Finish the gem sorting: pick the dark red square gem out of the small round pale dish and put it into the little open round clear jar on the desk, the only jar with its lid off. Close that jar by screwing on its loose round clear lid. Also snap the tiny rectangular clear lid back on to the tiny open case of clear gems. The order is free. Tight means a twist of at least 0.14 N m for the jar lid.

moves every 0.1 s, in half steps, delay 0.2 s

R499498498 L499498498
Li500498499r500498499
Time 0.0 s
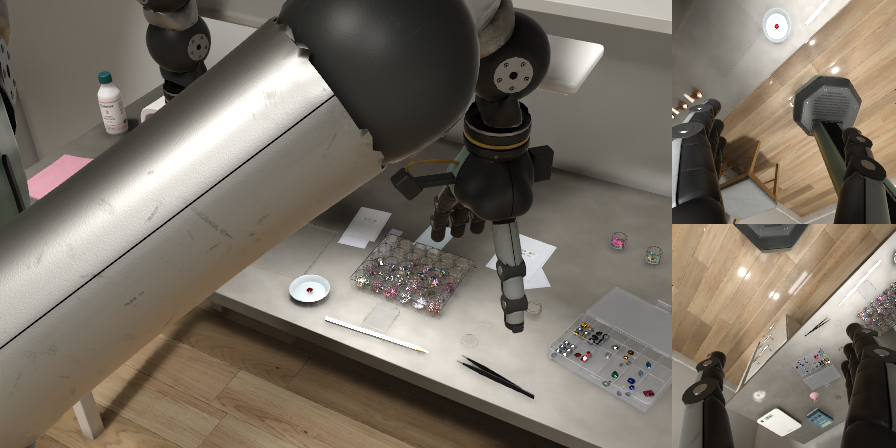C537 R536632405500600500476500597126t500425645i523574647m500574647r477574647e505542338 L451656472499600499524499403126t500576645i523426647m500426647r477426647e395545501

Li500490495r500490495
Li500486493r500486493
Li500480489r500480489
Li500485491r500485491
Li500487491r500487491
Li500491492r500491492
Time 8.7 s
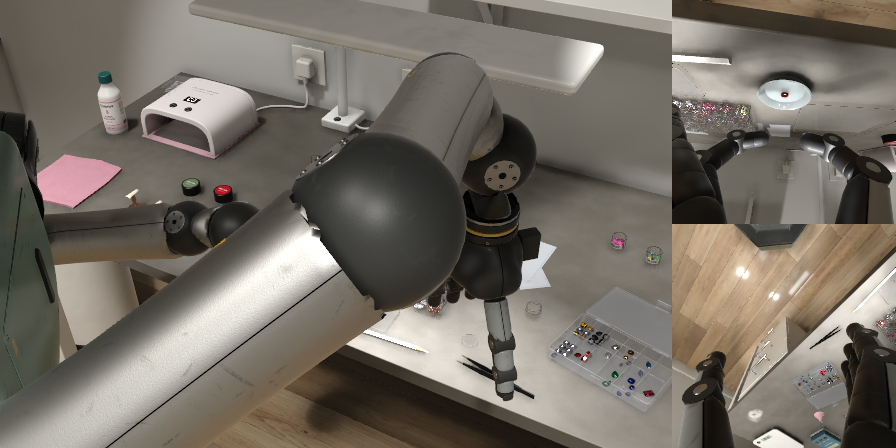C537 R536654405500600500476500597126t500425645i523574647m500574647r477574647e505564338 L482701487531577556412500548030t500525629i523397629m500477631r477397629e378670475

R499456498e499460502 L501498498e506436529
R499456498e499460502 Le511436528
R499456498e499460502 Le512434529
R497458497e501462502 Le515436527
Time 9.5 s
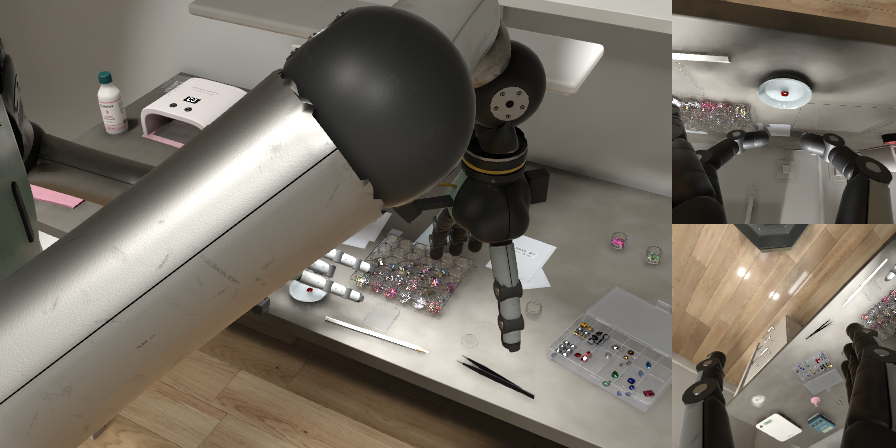C537 R536636405500600500476500597126t500425645i523574647m500574647r477574647e505546338 L482701487531576557412500548030t500525629i523397629m500477631r477397629e383640490

R499472498e499476504 L499496498e514466510
R497478497e499482504 Le510474507
R497482497e499488504 Le508484502
R499488498e499492504
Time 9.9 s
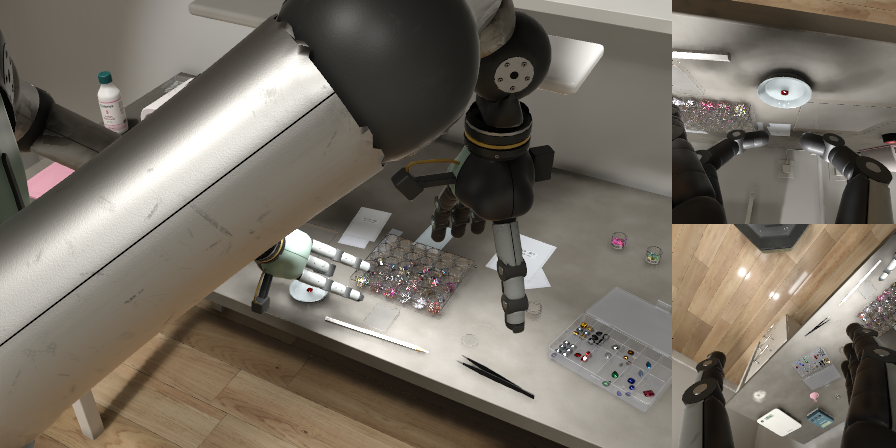C537 R536630405500600500476500597126t500425645i523574647m500574647r477574647e505541338 L482701487531577556412500548030t500525629i523397629m500477631r477397629e387631493

R499494498
hold
hold
L499496498500498500500t500498500
L501498496492482498500t500495500m500504500
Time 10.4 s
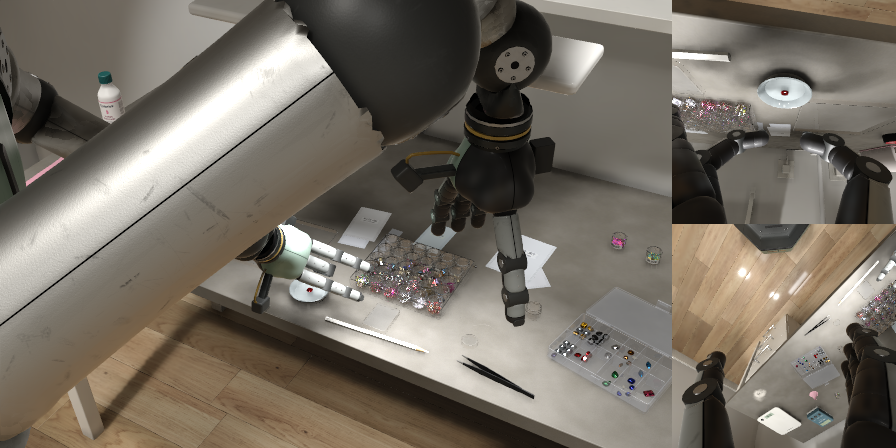C537 R536630405500600500476500597126t500425645i523574647m500574647r477574647e505539338 L482701487531577556412500548030t500525629i523397629m500477631r477397629e387629494

L501498496483464495500t500494500m500505500
L496502499479456494500m500505500
L498500501479456492500m500505500
L502500501479456492500t500497500m500505500
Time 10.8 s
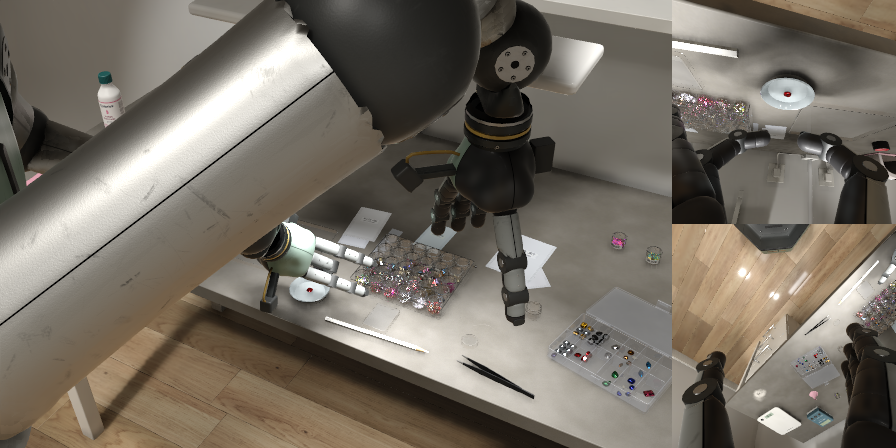C537 R536629405500600500476500597126t500425645i523574647m500574647r477574647e505539338 L483701487521582553404507528021t500520629i523397629m500481631r477397629e383645478

L500502500479456494500
L500502500479456494500t500497500m500502500
L500502500479456494500t500499499i500501501m500503499r500501501
L500504500479454494500i500499500m500500499r500499500
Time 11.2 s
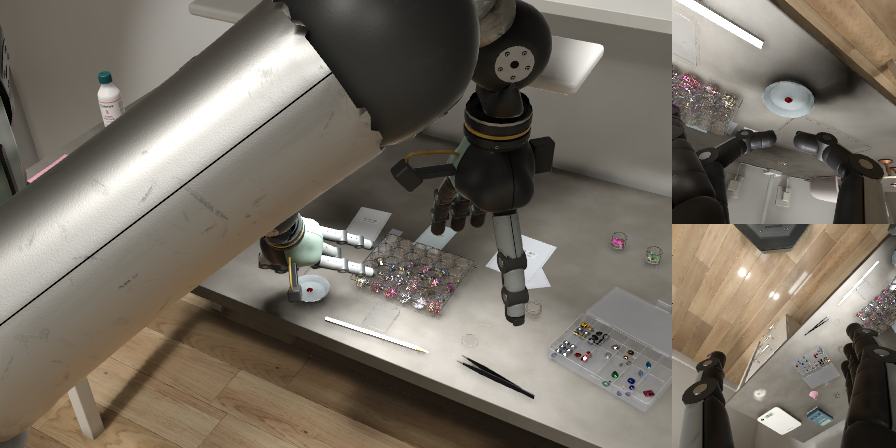C537 R536629405500600500476500597126t500425645i523574647m500574647r477574647e505539338 L483702487509589544401513494014t500518629i523397629m500486631r477397629e387658459

L500504500481456494500m500501499
L500506500481456492500t500499500m500499501
L500508500479456492500m500499501
L500508500479456494500
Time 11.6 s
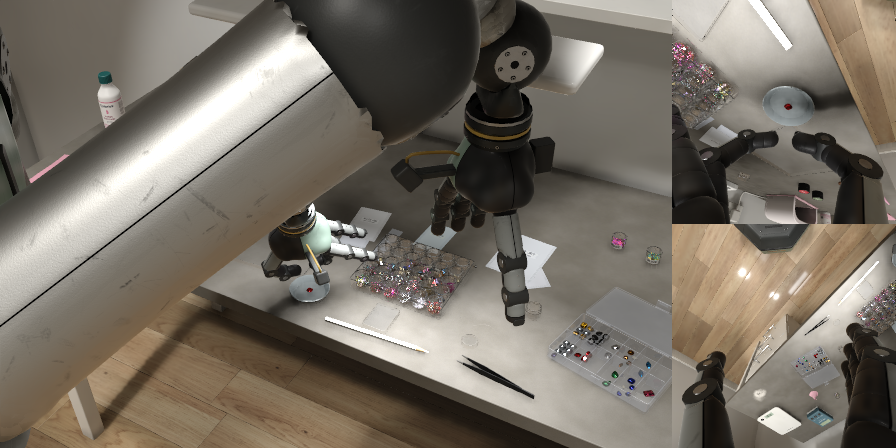C537 R536629405500600500476500597126t500425645i523574647m500574647r477574647e505539338 L483704487501595531410514459013t500517629i523397629m500487630r477397629e396663448

L500510500479456494500t500499500
L499510502479456494500
L499510502479458494500
L498512501479456494500
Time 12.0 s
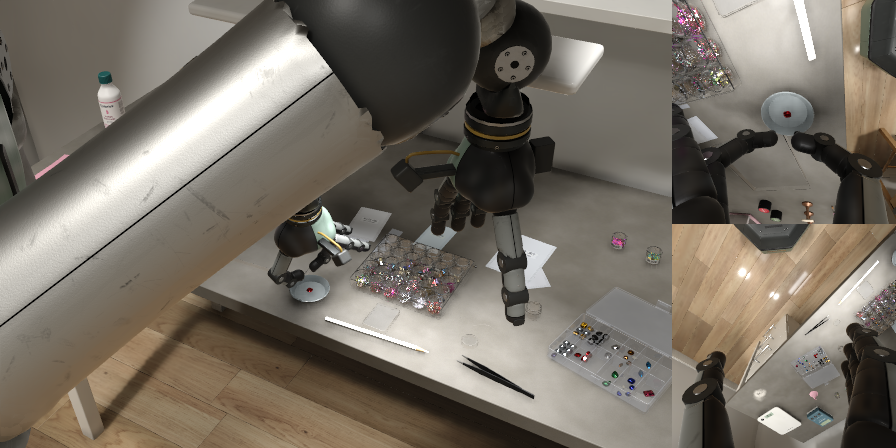C537 R536629405500600500476500597126t500425645i523574647m500574647r477574647e505539338 L483706487498599516426509433012t500516629i523398630m500486631r477398630e405666440

L498512499481458494500
L499506498488476497500
L499500498496492499500
hold
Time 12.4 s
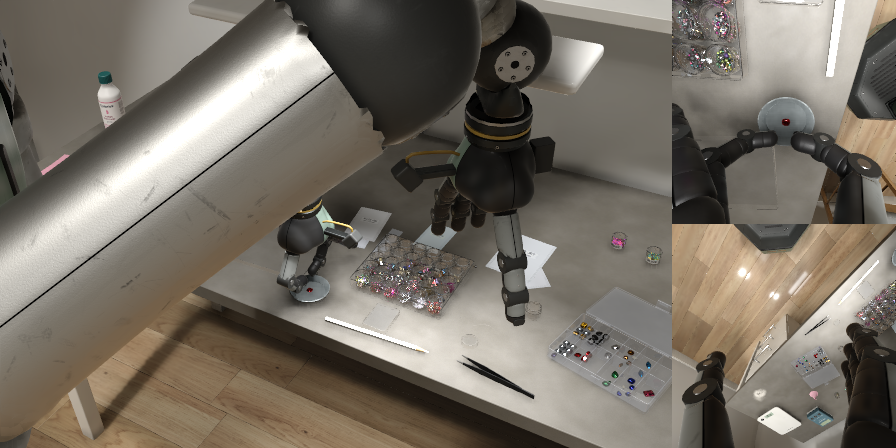C537 R536629405500600500476500597126t500425645i523574647m500574647r477574647e505539338 L483709487500600500450500413012t500516629i523398630m500486631r477398630e412666435

hold
hold
hold
L501508498
L501518496
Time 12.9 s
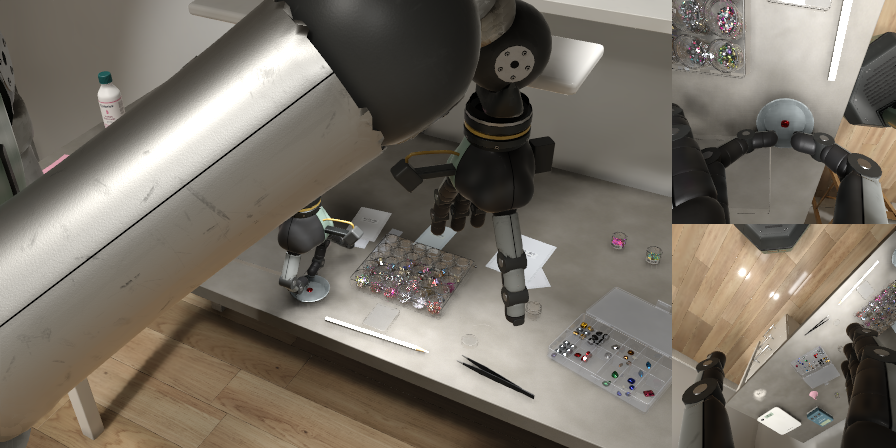C537 R536629405500600500476500597126t500425645i523574647m500574647r477574647e505539338 L483709487500600500451500413012t500516629i523398630m500486631r477398630e412666435

L501520496
L501514498
L499510498
L499506498
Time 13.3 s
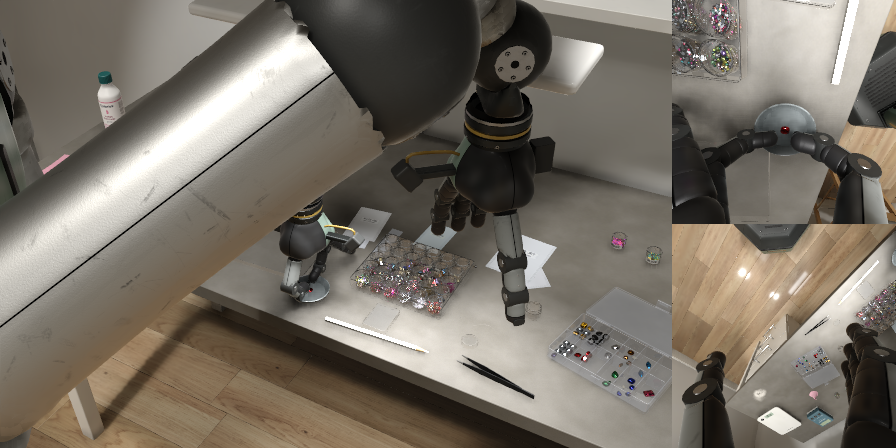C537 R536629405500600500476500597126t500425645i523574647m500574647r477574647e505539338 L484713487500600500451499413012t500516629i523398630m500486631r477398630e412667434

hold
hold
hold
L499494498t500500501m500499501
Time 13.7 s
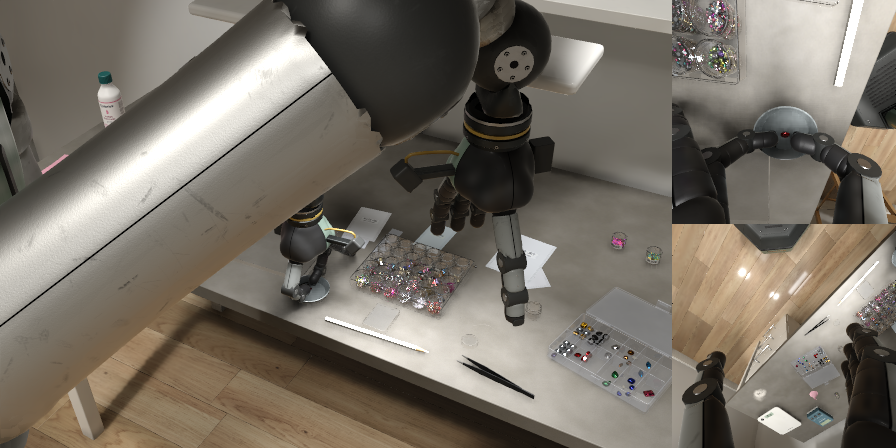C537 R536629405500600500476500597126t500425645i523574647m500574647r477574647e505539338 L484713487500600500451500413011t500516628i523398630m500487630r477398630e412666434

L497482497
L499472496
L500468494
L499478496
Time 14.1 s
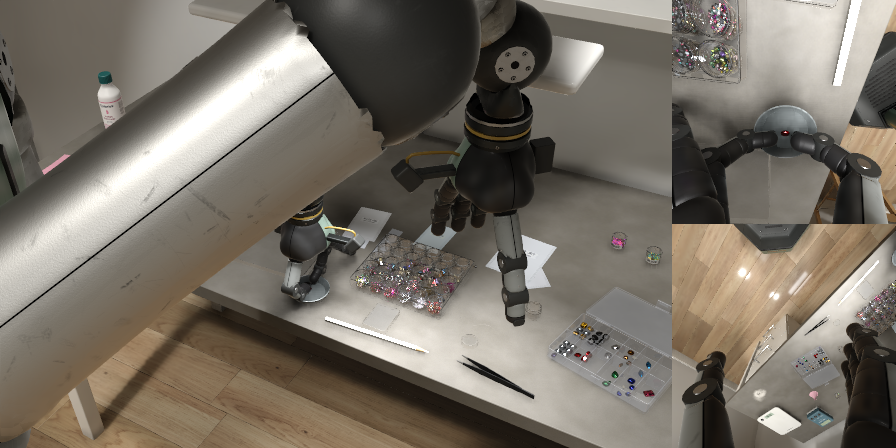C537 R536630405500600500476500597126t500425645i523574647m500574647r477574647e505539338 L484711487500600500451500413012t500516629i523398630m500486631r477398630e412667435

L499492498
hold
hold
Lt500499501m500501500
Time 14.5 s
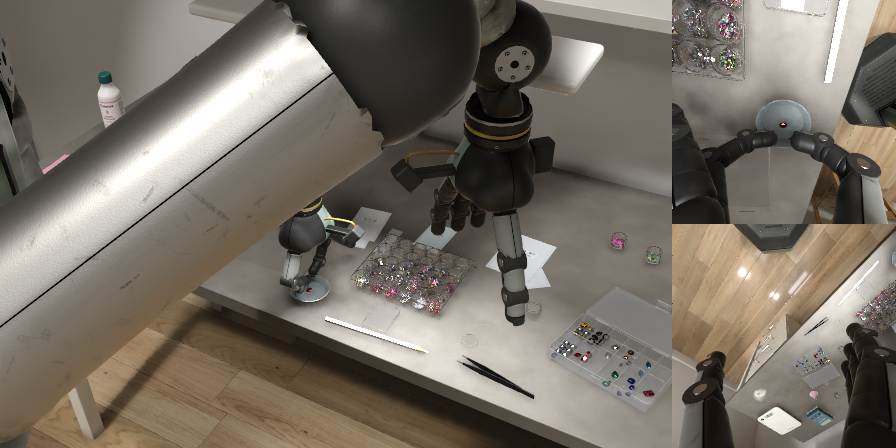C537 R536629405500600500476500597126t500425645i523574647m500574647r477574647e505539338 L484708487500600500451500413012t500516629i523398630m500486631r477398630e412666436

hold
hold
hold
Lt500499501m500501500
hold
hold
hold
Lt500499501m500501500
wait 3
L499488498t500496505m500505502
L499482498
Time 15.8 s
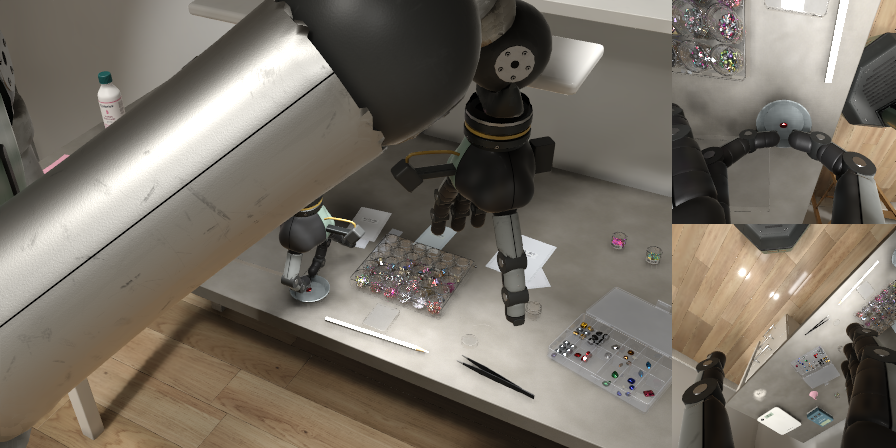C537 R536629405500600500476500597126t500425645i523574647m500574647r477574647e505539338 L484708487500600500451500413007t500514632i523398630m500488631r477398630e412666436

L499484498m500505501
Lt500498503m500505501
hold
Lt500500501m500503502
